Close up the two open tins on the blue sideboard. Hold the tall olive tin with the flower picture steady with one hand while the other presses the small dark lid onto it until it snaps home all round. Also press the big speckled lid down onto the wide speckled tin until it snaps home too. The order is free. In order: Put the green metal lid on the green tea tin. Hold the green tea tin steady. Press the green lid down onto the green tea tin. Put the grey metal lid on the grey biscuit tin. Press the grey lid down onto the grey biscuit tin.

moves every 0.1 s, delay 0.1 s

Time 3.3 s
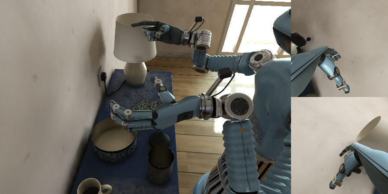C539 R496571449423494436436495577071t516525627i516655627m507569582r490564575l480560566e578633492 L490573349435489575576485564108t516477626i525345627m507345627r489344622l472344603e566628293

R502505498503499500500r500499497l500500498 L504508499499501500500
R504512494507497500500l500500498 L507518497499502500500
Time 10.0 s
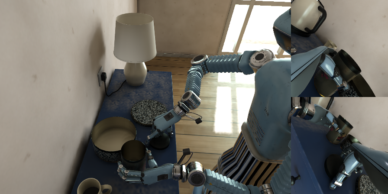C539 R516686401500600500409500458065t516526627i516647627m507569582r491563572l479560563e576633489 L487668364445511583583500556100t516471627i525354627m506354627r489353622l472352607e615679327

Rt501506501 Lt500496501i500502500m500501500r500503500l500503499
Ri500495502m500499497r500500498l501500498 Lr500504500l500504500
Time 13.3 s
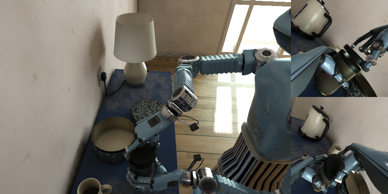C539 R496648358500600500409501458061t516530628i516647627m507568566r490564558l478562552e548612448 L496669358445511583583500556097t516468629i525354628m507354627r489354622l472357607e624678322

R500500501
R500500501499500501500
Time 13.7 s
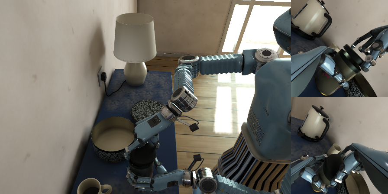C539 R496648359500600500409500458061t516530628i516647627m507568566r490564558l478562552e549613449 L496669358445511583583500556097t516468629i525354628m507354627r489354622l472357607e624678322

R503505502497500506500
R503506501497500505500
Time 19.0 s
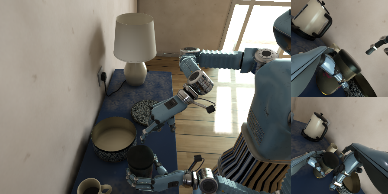C539 R509638373497600499409497458071t516523626i517651630m507569581r491563571l479560562e552608465 L497668356445511583583500556108t516473627i525347627m507347627r489349622l472351606e625677321

R493513556497500504500e533510555 L515472475495500499500
R493514553497500504500e537508550 L504460483490500497500l500499499e487481458
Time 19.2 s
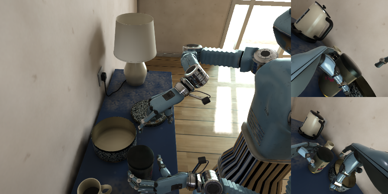C539 R508640385494600496410493457072t516523626i517654628m507569581r491563571l479560562e558610477 L500664352445512582583501556108t516479626i525345627m507345627r489344622l472346604e627675315

R493513553497500505500 L491452497485500496500t500499500e463479461
R492515554498500505500 L483453509482500496500e447479470
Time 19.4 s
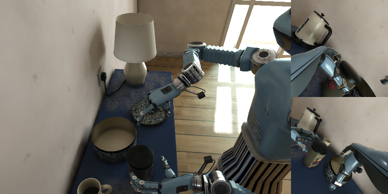C539 R506642396491599494410489457073t516523626i516655628m507569581r491563571l479560562e566612488 L501656347445518581583503556108t516478626i525345627m507345627r489344622l472346604e625671306

R492514555498500504500 L481458516481500496500e441478480
R493514554497500504500 L484465520482499496500e442479491
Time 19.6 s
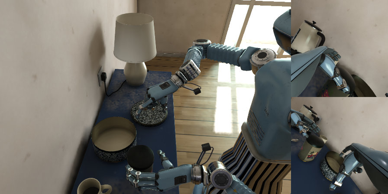C539 R504646408487599492411485457073t516523626i516655628m507569581r491563571l479560562e576612497 L497647349446531578583508555108t516477626i525345627m507345627r489344622l472345603e613667299

R493514554497500505500 L488472524482500496500
R492514554497500505500 L491480528481500496500
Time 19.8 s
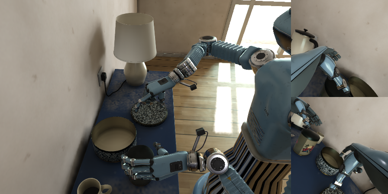C539 R503648420484598490411481458073t516523626i516655628m507569581r491563571l479560562e585611505 L494639353446543573583513554108t516477626i525345627m507345627r489344622l472345603e600662297

R492513554497500504500 L493487531481500496500
R493513554497500504500 L496493535482500496500
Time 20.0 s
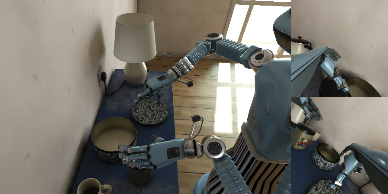C539 R501651432480597488412477458073t516523626i516655628m507569581r491563571l479560562e594609509 L492635359448554566584518552108t516477626i525345627m507345627r489344622l472345603e589658299

R493514553497500505500 L498498538482500496500e458488526
R492514552497500505500 L500502541482500495500e460487530
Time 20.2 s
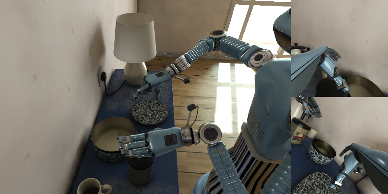C539 R500654444477596486413473458073t516523626i516655628m507569581r491563571l479560562e601606512 L491634366449564557584523549108t516477626i525345627m507345627r489344622l472345603e580656305

R492513551497500504500 L501505542481500495500e464488535
R494510545498500504500 L504507543481500496500e469490539
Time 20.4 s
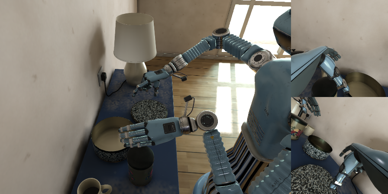C539 R498658455473595484414469459073t516523626i516655628m507569581r491563571l479560562e604604514 L491635375451573547585527546108t516477626i525345627m507345627r489344622l472345603e571653311

R495508537498500503500 L507511544482500496500e473491541
R496506526498500502500 L510515547482501495500e478492544
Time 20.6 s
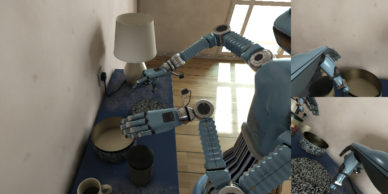C539 R497660466470594482416465459073t516523626i516655628m507569581r491563571l479560562e605600514 L492637383453581536585531542108t516477626i525345627m507345627r489344622l472345603e564651320

R498504516 L513519548483501495500e484493547
R499502508500500501500 L518522547484500495500e491496546
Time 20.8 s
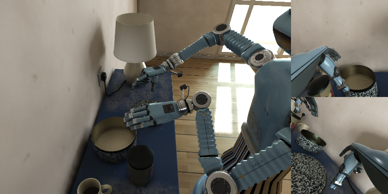C539 R496661472469593480416463459073t516523626i516655628m507569581r491563571l479560562e604599514 L494640393455586524586534538108t516477626i525345627m507345627r489344622l472345603e559649330

L521525544486500496500e501505546
L522528541488501497500e511513544
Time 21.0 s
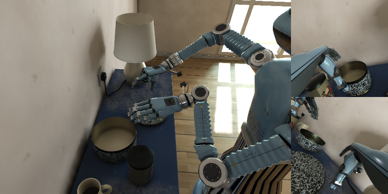C539 R496662474468593480417462459073t516523626i516655628m507569581r491563571l479560562e604599514 L499645403458590513587536533108t516477626i525345627m507345627r489344622l472345603e557648340

L523529537490501497500e513512538
L521525532492500497500e510506532
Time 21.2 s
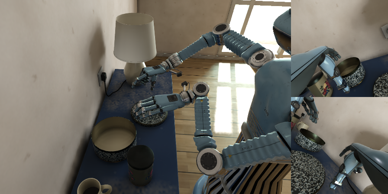C539 R496662474468593480417462459073t516523626i516655628m507569581r491563571l479560562e604599514 L504651412460592504588537530108t516477626i525345627m507345627r489344622l472345603e559651350

L518521526494500498500e508502526
L513515519496501498500
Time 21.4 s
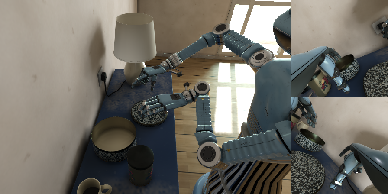C539 R496662474468593480417462459073t516523626i516655628m507569581r491563571l479560562e604599514 L508657419461592498588538528108t516477626i525345627m507345627r489344622l472345603e562652358

L508509512497501499500
L504505505
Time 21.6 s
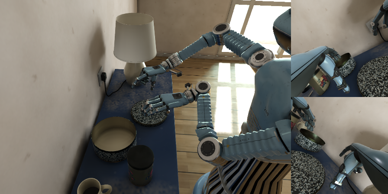C539 R496662474468593480417462459073t516523626i516655628m507569581r491563571l479560562e604599514 L512661423462592494589538526108t516477626i525345627m507345627r489344622l472345603e563652362

hold
hold
